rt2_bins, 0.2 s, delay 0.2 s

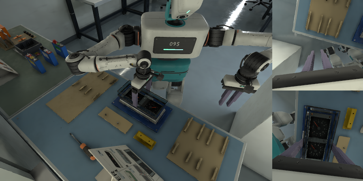R 296 -154 92, 0 0 -100, 82 -58 0, 112. L 359 261 136, 0 0 -100, -20 -98 0, 26. Base. Camera 809 -180 748, -65 -1 -76, -2 100 1

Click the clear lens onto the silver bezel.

0 128 128 128 128 128 128 56 128 128 128 128 128 128 204 128 128 128
